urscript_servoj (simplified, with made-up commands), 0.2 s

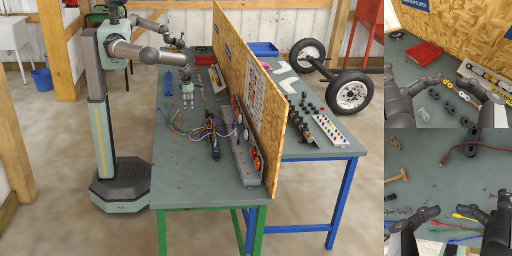R joints 102 54 -118 110 -52 2 -115, 532 -218 102, 17 28 -95, -15 -94 -30, 27, tips 0 -22 129, 23 96 135, 0 22 131, -23 93 137. L joints 65 87 -76 125 -42 -63 -134, 561 516 228, 73 50 -47, 57 -82 1, 25, tips 0 23 129, 23 -102 129, 0 -20 131, -23 -103 129. Torso joints 822. Base. Camera 420 -2284 1057, 5 87 -49, 100 -6 0
right: servoj([1.7796, 0.9449, -2.0550, 1.9254, -0.9007, 0.0264, -2.0050])
right: rq_move(201)
right: set_thumb([0.000, -0.022, 0.129])
right: set_index([0.023, 0.096, 0.135])
right: set_middle([0.000, 0.022, 0.131])
right: set_ring([-0.023, 0.093, 0.137])
left: servoj([1.1280, 1.5216, -1.3260, 2.1773, -0.7387, -1.0976, -2.3397])
left: rq_move(204)
left: set_thumb([0.000, 0.023, 0.129])
left: set_index([0.023, -0.102, 0.129])
left: set_middle([0.000, -0.020, 0.131])
left: set_ring([-0.023, -0.103, 0.129])
set_torso([0.822])
set_base([0.000, 0.000, 0.0000])

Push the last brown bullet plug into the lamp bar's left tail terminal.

right: servoj([1.7673, 0.8944, -2.0209, 1.8185, -0.9373, 0.1282, -1.8835])
right: rq_move(196)
right: set_thumb([0.000, -0.024, 0.128])
right: set_index([0.023, 0.103, 0.129])
right: set_middle([0.000, 0.023, 0.131])
right: set_ring([-0.023, 0.103, 0.129])
left: servoj([1.1282, 1.5199, -1.3259, 2.1752, -0.7395, -1.0970, -2.3398])
left: set_middle([0.000, -0.020, 0.130])
set_base([0.000, 0.000, 0.0003])
